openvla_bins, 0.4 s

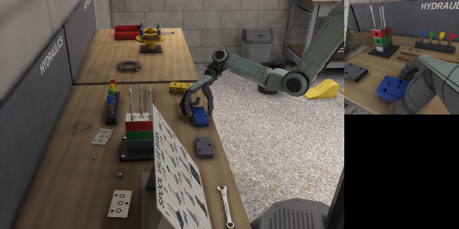R 113 -9 1410, 7 100 -7, -99 7 -12, 72, tips 19 11 149, 31 102 150, 8 102 150, -13 48 80. Base. Camera 733, 1 -87 -50

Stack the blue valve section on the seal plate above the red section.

128 128 128 128 128 128 132 128 133 128 128 123 128 128 122 128 128 128 128 128 128 128
